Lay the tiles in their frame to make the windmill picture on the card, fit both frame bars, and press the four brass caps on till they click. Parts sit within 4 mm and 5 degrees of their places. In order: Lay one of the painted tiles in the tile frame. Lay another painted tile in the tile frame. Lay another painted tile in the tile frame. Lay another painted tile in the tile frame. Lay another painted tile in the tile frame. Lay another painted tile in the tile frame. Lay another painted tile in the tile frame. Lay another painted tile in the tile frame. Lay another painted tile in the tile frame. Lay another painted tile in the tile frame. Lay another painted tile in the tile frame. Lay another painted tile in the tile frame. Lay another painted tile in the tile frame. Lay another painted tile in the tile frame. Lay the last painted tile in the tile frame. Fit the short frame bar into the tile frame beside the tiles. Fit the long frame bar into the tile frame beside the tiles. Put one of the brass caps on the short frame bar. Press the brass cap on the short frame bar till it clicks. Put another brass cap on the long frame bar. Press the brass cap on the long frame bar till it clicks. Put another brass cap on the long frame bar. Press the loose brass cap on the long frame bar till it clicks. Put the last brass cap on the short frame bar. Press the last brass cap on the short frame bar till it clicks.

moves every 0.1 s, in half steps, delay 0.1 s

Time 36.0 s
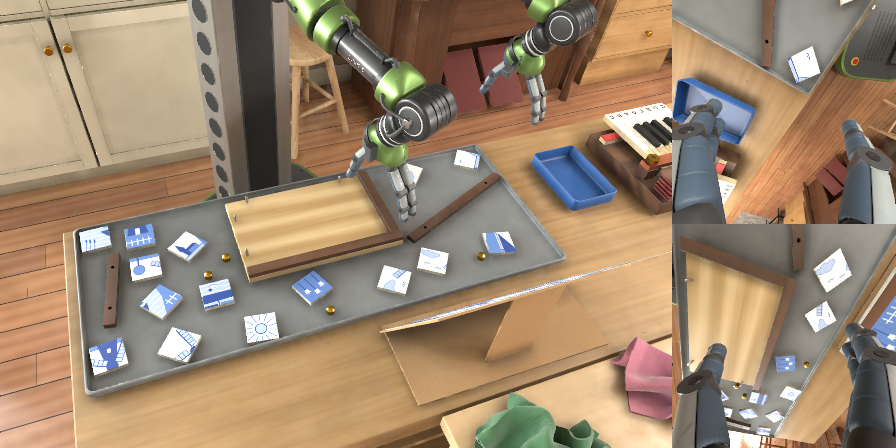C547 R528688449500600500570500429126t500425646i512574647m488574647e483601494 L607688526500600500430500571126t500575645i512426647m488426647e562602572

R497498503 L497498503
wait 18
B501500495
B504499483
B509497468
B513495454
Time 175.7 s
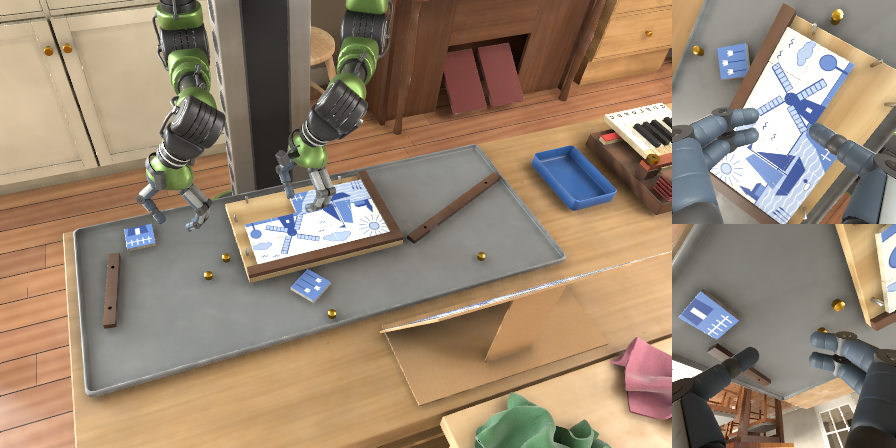C547 R435711443505594466592483465050t500466631i512534633m488533632e423668537 L491709462489590458441528576050t500534631i512467632m488467632e522666558

R631482464479592429500 L517484547461598450500
R633486461492590425500 L517486547466594446500
R632494459513590429500 L517488547470594440500
R635500456531592433500 L517490545478592438500
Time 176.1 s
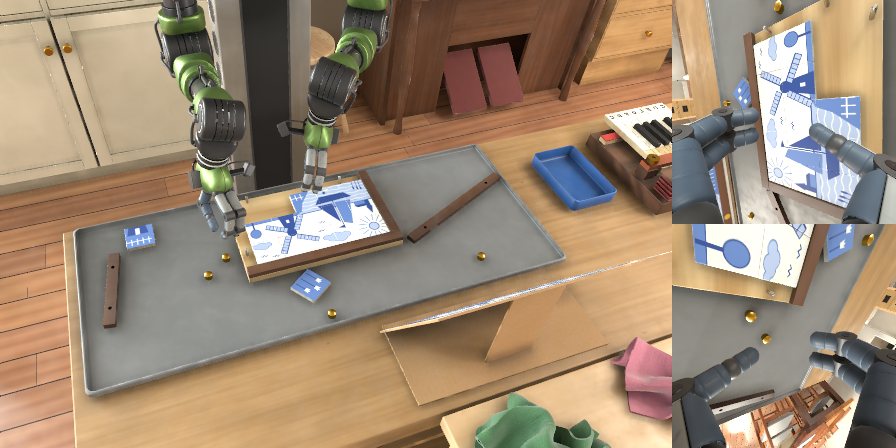C547 R459709435517584448545447428050t500466631i512534633m488533632e427667529 L494706470485582445505557582050t500534631i512467632m488467632e523668570

R635506456547596445500 L518494543488592437500
R634512454560600458500 L518500543499592433500
R625518457565594475500 L518502543506594433500
R610518462564586490500 L516504543509596436500
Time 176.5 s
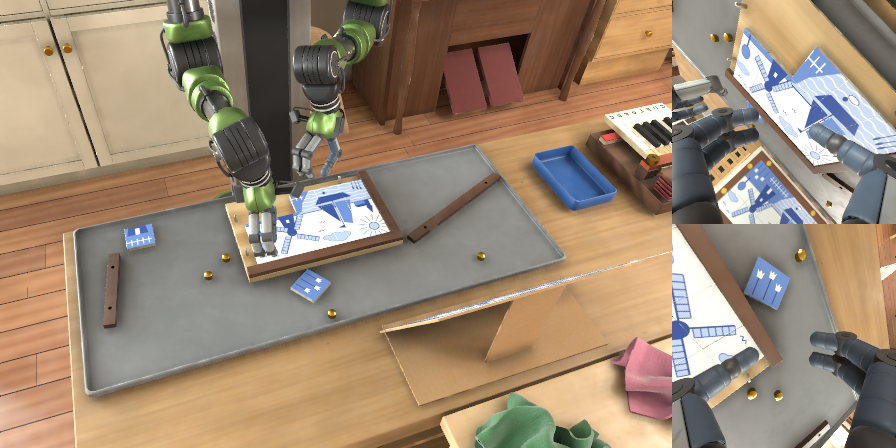C547 R483711427516591463479466408050t500466631i512534633m488533632e437661507 L498705477485584448568547556050t500534631i512467632m488467632e524668576

R580520474559564506500 L516506543514598441500
R549520484552542517500 L516508543522602445500
R525514492537520517500 L518510543528604449500
R510506497520508508500 L517510541529606455500
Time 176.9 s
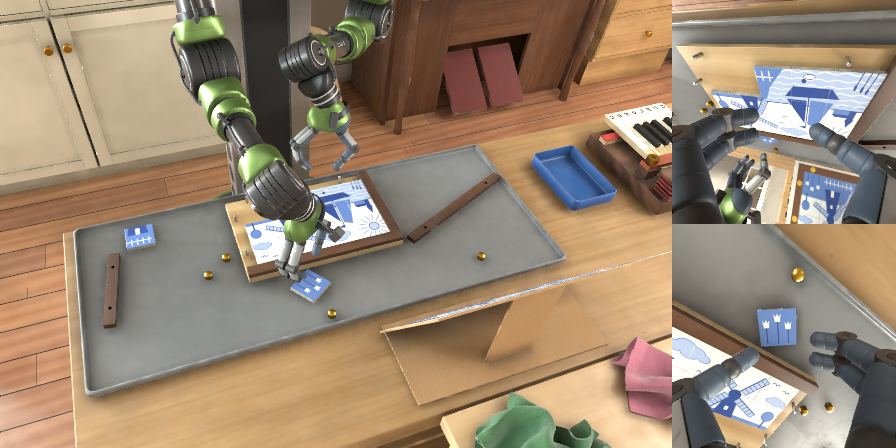C547 R496716423502600494446496416050t500466631i512534633m488533632e448648488 L501707485490593465599513505050t500534631i512467632m488467632e526668581

R502500499507502502500 L517510541528608462500
L518510543527608468500
L517508539526600475500
L515506533522586482500
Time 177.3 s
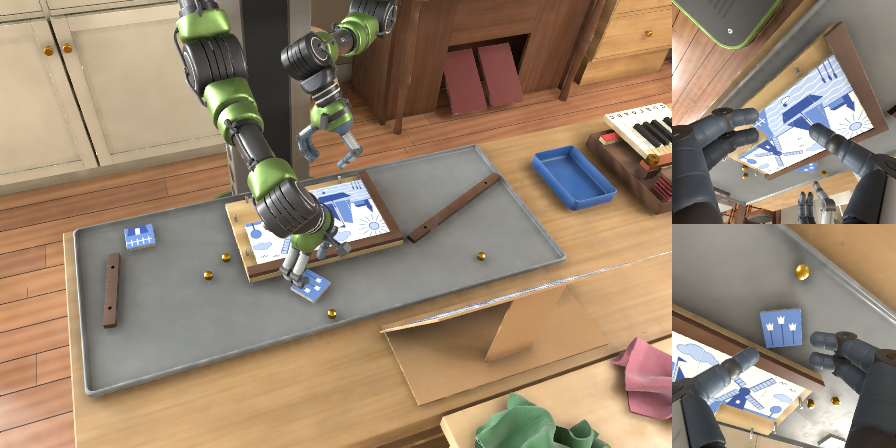C547 R497716423500600499445499417050t500466631i512534633m488533632e449646485 L504709493496599487581496442050t500534631i512467632m488467632e529668587

L510506524518562490500
L505504515513538496500
L502502508508518498500
R499498503
